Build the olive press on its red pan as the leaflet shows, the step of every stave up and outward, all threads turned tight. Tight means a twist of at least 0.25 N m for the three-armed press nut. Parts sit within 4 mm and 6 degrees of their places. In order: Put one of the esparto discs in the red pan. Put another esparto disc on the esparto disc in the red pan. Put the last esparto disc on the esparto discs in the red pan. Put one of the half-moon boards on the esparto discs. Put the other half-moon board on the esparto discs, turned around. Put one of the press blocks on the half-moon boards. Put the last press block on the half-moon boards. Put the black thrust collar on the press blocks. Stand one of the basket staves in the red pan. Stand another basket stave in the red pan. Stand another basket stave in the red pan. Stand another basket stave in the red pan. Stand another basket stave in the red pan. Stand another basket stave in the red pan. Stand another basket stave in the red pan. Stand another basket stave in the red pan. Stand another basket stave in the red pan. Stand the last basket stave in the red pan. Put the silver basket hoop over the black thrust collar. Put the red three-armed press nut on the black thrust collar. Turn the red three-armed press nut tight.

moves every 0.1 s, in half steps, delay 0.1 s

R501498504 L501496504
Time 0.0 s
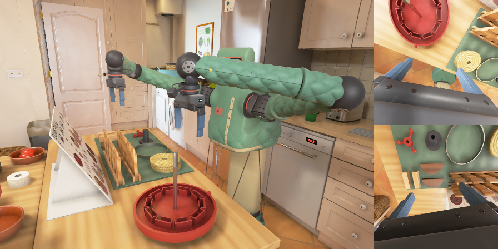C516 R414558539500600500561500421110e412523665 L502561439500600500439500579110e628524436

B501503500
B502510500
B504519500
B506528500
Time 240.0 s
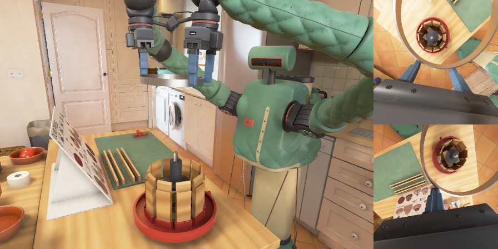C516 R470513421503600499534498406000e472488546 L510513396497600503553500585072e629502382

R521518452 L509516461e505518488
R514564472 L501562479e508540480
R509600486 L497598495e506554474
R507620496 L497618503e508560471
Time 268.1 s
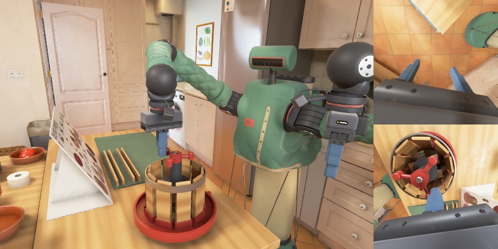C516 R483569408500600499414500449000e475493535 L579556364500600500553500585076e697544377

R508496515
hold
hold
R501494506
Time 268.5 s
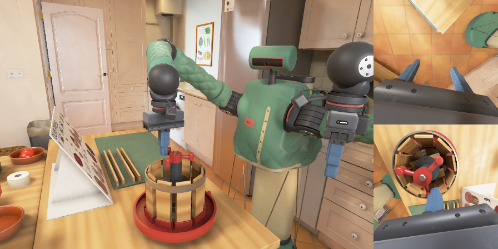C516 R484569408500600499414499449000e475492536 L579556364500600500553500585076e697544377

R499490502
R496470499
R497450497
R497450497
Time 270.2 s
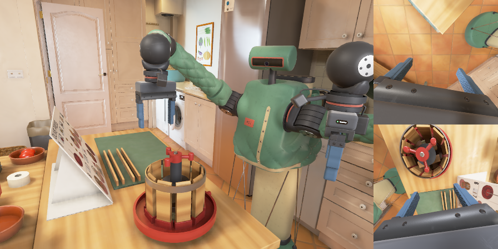C516 R476547421500600500414500449105e474483551 L579556364500600500553500585110e697544377

R487470532
R494484518
R498492509
hold
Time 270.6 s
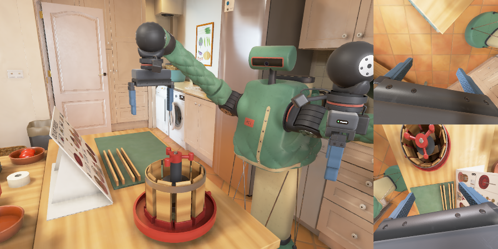C516 R473541427500600500414500449110e473482555 L579556364500600500553500585110e697544377

hold
hold
hold
hold
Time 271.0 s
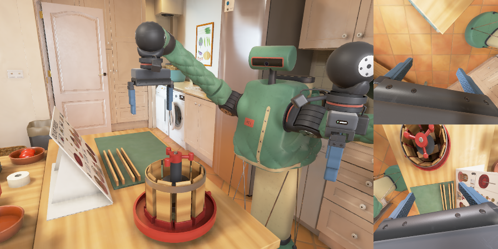C516 R473541427500600500414500449110e473481555 L579556364500600500553500585110e697544377

L499496504
hold
hold
L499496504
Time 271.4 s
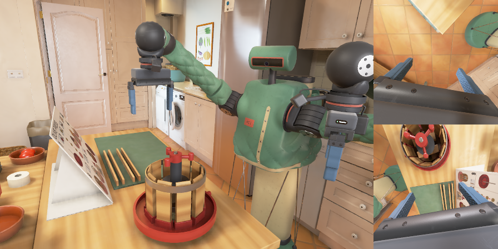C516 R473541427500600500414500449110e473482555 L579556364500600500553500585110e697544377

hold
hold
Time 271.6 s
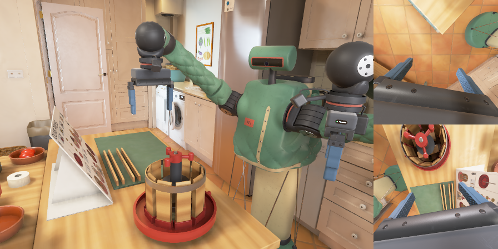C516 R473541427500600500414500449110e473482555 L579556364500600500553500585110e697543377

L501496504
done
